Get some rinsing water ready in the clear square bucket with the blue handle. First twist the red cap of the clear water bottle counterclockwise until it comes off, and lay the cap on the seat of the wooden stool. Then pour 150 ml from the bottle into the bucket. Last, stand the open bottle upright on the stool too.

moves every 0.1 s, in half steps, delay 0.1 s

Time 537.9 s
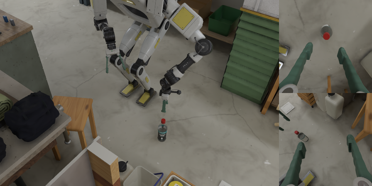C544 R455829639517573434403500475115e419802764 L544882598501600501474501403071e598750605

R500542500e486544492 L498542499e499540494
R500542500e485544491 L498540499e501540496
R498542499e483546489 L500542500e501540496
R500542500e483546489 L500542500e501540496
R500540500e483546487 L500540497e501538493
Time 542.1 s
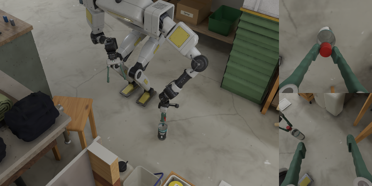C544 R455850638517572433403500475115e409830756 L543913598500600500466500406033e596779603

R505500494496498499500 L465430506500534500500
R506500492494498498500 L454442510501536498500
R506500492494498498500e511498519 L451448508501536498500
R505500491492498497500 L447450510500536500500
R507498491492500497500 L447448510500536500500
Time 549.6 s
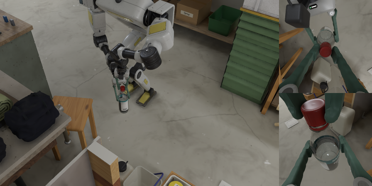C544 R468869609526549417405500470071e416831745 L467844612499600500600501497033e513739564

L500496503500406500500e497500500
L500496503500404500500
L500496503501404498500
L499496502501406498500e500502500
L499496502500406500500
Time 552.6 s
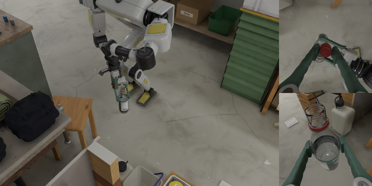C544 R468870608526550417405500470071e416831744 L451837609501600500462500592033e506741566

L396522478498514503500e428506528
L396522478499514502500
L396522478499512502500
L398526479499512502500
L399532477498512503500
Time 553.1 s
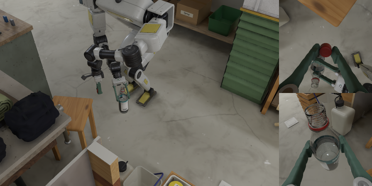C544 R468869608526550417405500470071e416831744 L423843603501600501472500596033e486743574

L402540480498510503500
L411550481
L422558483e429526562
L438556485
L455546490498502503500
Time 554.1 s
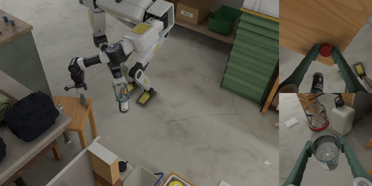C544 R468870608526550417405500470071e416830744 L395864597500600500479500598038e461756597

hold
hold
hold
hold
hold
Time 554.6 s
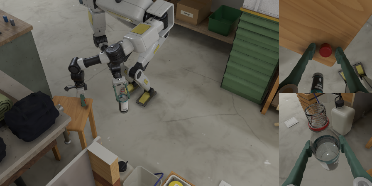C544 R468870608526550417405500470071e416831744 L395864597500600500479500598056e461756597

L500482500500500500503
L503464500500500500504
L517450501499500504500
L535450507500502510508e567486430
L551466506499502514500e593508423
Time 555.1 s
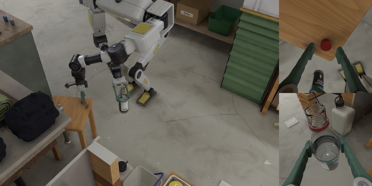C544 R468869608526550417405500470071e416831744 L398856597498600499479500598062e464753593

R500498500 L562490508498504519500
L569504508500504520508
L577506512500506523500e627536441
L586506513500506526509
L593506514499506527500
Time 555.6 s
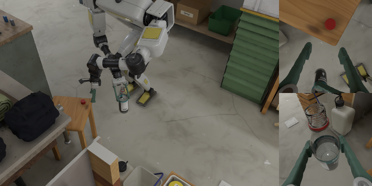C544 R468869608526550417405500470071e416831744 L415854599479598498483498599078e492758574

L596504514498506529510
L595504515498506529500e664518481
L595506515499506527500e669512494
L592506515499506527508e677514513
L590504514499506527500e681514531
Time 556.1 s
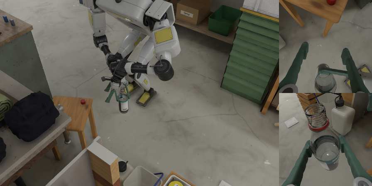C544 R468869608526550417405500470071e416831744 L440855603454589497488497599096e534764567

L589504513499506527504
L587506512501508528500
L587508512500508530500
L584516512497506533500
L579528513496506535500
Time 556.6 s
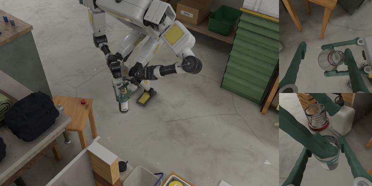C544 R468869608526550417405500470071e416831744 L464857606434575500495496600105e577765580

L569540513496506538500
L560552514496508538507
L564564519495510529500
L567572521494512521510e498538516
L564570522493514512500
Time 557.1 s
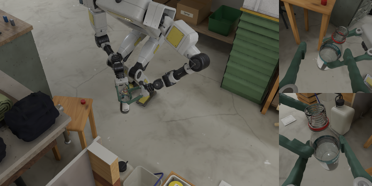C544 R471873610522550416404493471071e420831745 L475863608412547499497496600106e591769591

L563568526490518503500
L557560524486518495500
hold
hold
hold
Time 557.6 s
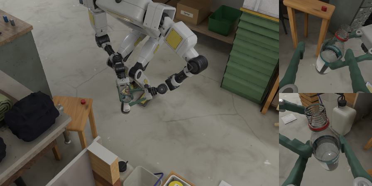C544 R474874611523548415405490469072e421831746 L478866608406535499496492600112e590776594

L538544517
L526532512
L514516508
L506502502
L497494500
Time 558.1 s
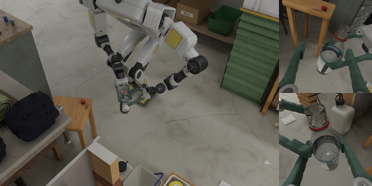C544 R471873611523550416405494471071e419831746 L474864607408538499496494600113e589775593

L491488498
L487482497
L486476499
L494470505
L508466509
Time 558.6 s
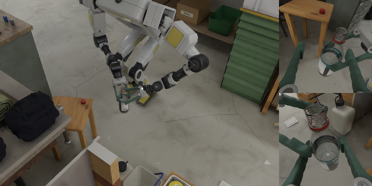C544 R468870609526550417405500470071e416831745 L470858606409542502502499600114e590770590

L534476506
L556492500
L561502499
L555504497
L542502497
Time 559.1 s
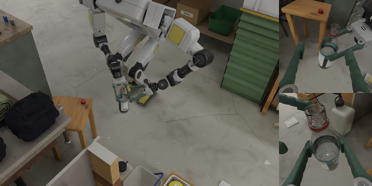C544 R468870608526550417405500470071e416831744 L481855606409542504504500600114e596761592

L530502498
L514502501
hold
hold
L500500500
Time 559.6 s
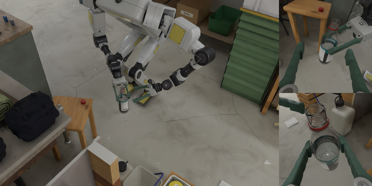C544 R468869608526550417405500470071e416831744 L487855606409542504504500600114e599759594

L500502500
L501516506
L501532511500500500497e482526494
L501554516500500500497
L495566516
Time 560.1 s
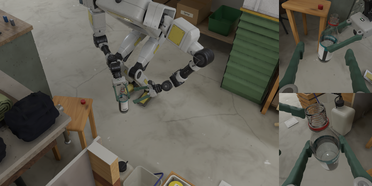C544 R468869608526550417405500470071e416831744 L487860607409542504504500600113e597761593

L474574520
L448570515500500500493
L429556510
L424542504
L432532503e449544494
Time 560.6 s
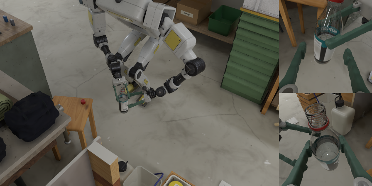C544 R468870608526550417405500470071e416831744 L475877611409541504505500600104e586779593

L445526503500500497494
L459518501
L473514502
L484506501
L494502501
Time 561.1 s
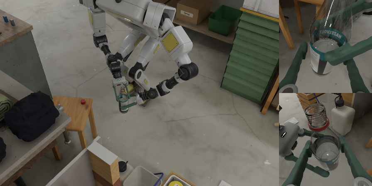C544 R468870608526550417405500470071e416831744 L463883612409542504505500600098e576788593

hold
L500500500500500500461
hold
hold
hold
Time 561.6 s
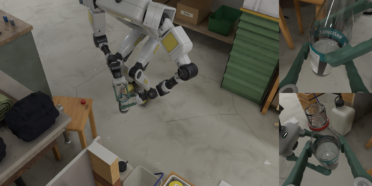C544 R468870608526550417405500470071e416831744 L463883612409542504505500600080e575789593

hold
hold
hold
hold
R500498500500500500534
hold
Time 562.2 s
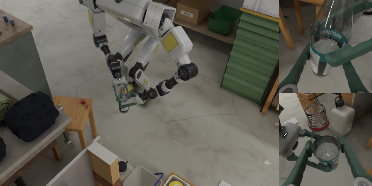C544 R468869608526550417405500470071e416831744 L463883612409542504505500600069e575789593

hold
hold
hold
hold
hold
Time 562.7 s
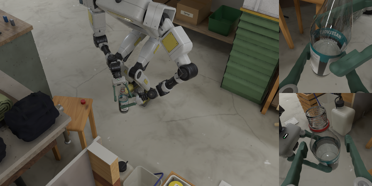C544 R468869608526550417405500470104e416831744 L463883612409542504505500600069e575789593

hold
R499500504500500500507
R494490518
R489480534500500500514 L502498497500498500500
R481468554e474500550 L506496482500496500500
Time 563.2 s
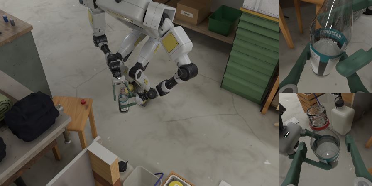C544 R467868611526550417405500470114e416831746 L463883612409542504505500600069e575789593

R475458569e465496564 L513492464500492500500
R458450577e455492574 L520488442501486498500
R446446577e447486575 L529486424500482497500
R435448571e435480571 L539482414501474493500
R429448566500500500503e427474565 L544478410503468490500
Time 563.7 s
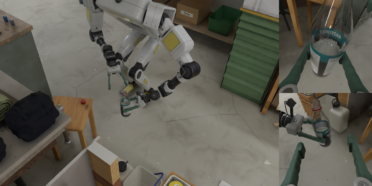C544 R457856629526550417405500470118e405829763 L468881598410544494493500600069e579785592

R424448565e421468563 L546478412504466488500
R425448564499500502505e418462560 L546478412503466490500
R433454557 L546478412503464490500
R442460549 L547480413504464488500
R456470537 L549480411505466486500
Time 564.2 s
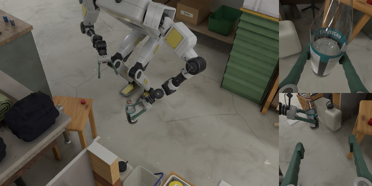C544 R438843646525550417405499470123e385820779 L480875574422553468462499592069e587775591

R470480525 L547480413504468485500
R486490512 L546480414502468484500e509464489
L547482417502468484500e504466488
L548482418502468481500
R500500500 L547484420503468480500
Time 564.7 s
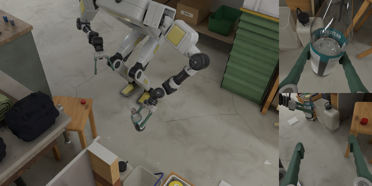C544 R432839651525550417405499470123e377814784 L493871551443564450436503577069e590766589

L544484420503470477500
L544484420503472477500
L543484425504472475500
L544486427504474475500
L544486427502474474500e465496473
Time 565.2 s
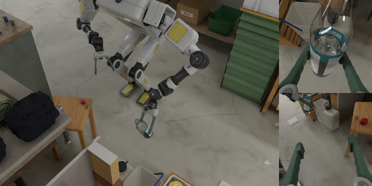C544 R432839651525550417405499470123e377814785 L505867530473575440420517558069e589761586

L544488427504474472500
L541488428505476471500
L542488429505476471500
L542488429505478468500
L541490433506482466500
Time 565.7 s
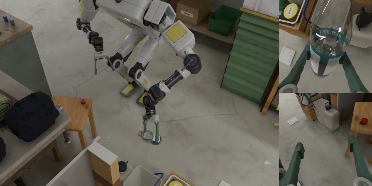C544 R432839651525550417405499470123e377814784 L516865511506580440416536540069e578762579

L539494437506484466500e412518467
L538494438507484468500
L534494440509486466500
L533496447509490466500
L530496452506492469500
